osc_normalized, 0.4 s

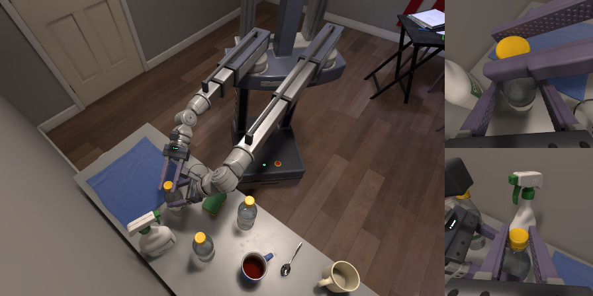R 699 -552 213, 90 -28 -33, -30 -95 0, 31. L 693 -548 136, -15 -75 -65, -98 20 0, 60. Camera 1027 -389 868, -58 3 -81, 8 100 -2

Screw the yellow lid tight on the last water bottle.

[-0.001, -0.006, 0.007, -0.006, -0.003, -0.195, 0.38, 0.000, 0.000, 0.000, 0.000, 0.000, 0.000, -0.26]
